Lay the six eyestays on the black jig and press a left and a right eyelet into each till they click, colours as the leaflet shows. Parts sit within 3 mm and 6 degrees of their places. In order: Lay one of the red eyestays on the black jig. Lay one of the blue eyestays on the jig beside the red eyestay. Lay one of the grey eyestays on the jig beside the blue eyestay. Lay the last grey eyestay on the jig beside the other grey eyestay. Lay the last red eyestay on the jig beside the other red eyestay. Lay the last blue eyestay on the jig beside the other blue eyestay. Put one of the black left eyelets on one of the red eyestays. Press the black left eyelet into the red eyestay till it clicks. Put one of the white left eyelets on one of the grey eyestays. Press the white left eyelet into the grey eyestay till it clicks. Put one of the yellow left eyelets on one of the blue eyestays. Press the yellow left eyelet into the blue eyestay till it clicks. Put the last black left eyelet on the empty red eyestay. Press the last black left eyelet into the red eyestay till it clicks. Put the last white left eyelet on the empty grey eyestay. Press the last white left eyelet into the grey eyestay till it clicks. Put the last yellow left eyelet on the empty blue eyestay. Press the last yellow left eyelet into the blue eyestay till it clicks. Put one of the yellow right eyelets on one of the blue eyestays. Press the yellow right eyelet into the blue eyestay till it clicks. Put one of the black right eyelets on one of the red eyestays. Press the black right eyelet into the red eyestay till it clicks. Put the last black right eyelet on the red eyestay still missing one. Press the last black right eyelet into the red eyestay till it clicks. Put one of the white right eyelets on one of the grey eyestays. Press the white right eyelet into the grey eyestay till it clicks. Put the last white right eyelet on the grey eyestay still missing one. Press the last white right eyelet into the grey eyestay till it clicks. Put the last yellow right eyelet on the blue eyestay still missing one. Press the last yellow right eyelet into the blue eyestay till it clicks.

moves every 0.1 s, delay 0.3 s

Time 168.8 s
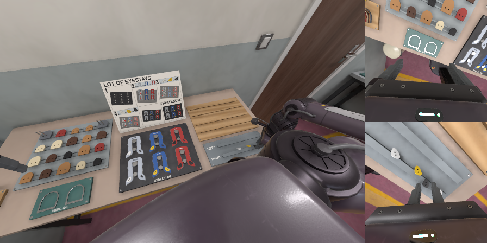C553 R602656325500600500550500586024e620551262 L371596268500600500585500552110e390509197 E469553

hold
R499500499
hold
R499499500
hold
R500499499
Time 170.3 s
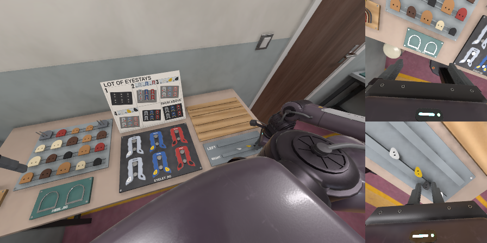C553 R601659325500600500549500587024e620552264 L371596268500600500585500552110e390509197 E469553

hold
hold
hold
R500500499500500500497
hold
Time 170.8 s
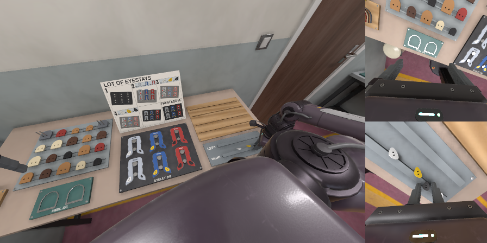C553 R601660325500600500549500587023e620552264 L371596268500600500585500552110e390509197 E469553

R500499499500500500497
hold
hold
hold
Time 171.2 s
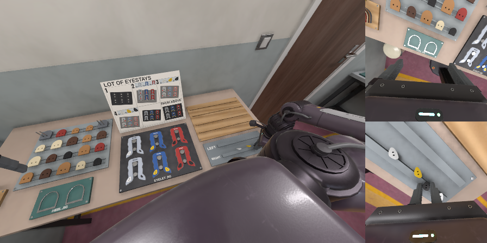C553 R601660325500600500549500587018e620552265 L371596268500600500585500552110e390509197 E469553

R499492499500500500492
R496484499500500500492
R485480500500500500492e500501498
R471481502e500505505
R459486503
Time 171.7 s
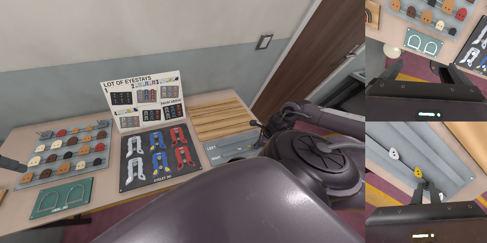C553 R601658325500600500549500587015e620551264 L371596268500600500585500552110e390509197 E469553

R450493504
R447497505500501500500
R446499505
R446499504
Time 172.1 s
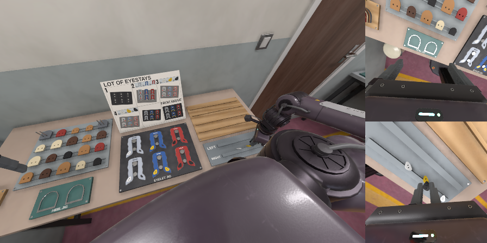C553 R589651326500600500549500587015e620552266 L371596268500600500585500552110e390509197 E469553

R447499504
R447499504
R446499504500501500500
R446499504
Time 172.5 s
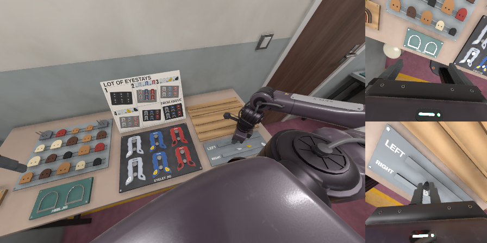C553 R565650328500600500550500587015e618553285 L371596268500600500585500552110e390509197 E469553

R447500504e462503552
R447500504e459500548
R447499505501501501500e454501542
R448501504e451503537
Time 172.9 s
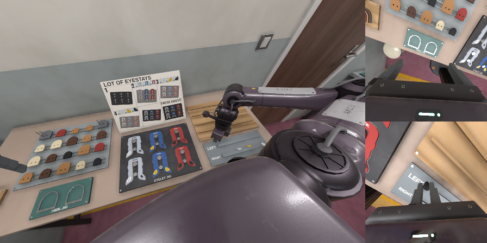C553 R541650330500600500550500586015e606556308 L371596268500600500585500552110e390509197 E469553

R450503504e450504531
R457507503e454503524
R467512502e463506516
R481513501
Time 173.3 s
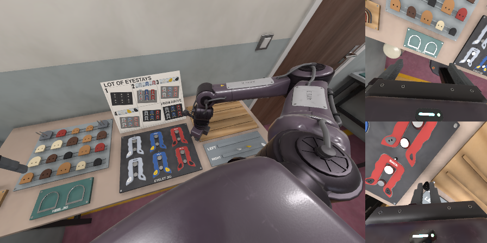C553 R518651333500600500551500586015e586557327 L372597268500600500585500552110e390509196 E469553

R492512500500501501500
R499507500
R501502499
hold
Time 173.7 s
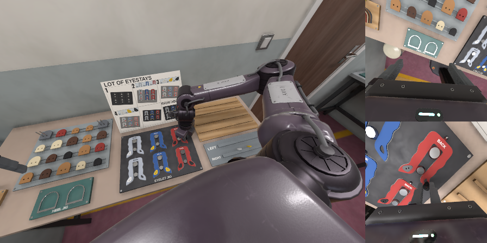C553 R503656334500600500551500586015e571560335 L372596268500600500585500552110e391509196 E469553

hold
hold
hold
R502499500
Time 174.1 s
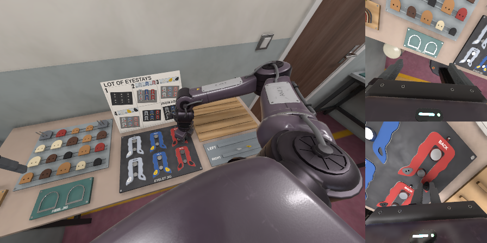C553 R502658334500600500552500585015e570561335 L372596268500600500585500552110e391509196 E469553

hold
hold
hold
R501502499
R501505499
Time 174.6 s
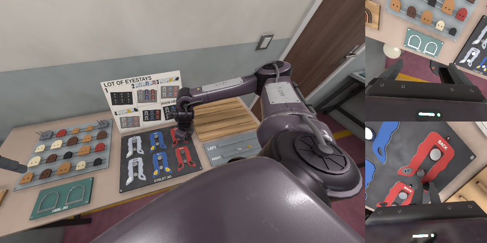C553 R502658334500600500552500586015e571561335 L372596268500600500585500552110e391509196 E469553

R501505499
R500503499
R500503499
R501503499
hold
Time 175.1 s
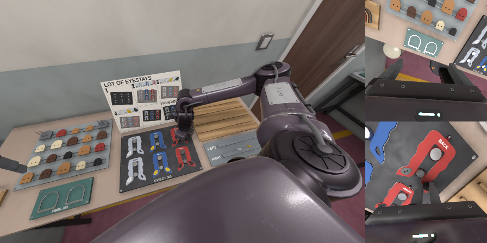C553 R502659334500600500552500585015e570561335 L372596268500600500585500552110e391509196 E469553

hold
R501501499500500500510
R501501499500500500506
hold
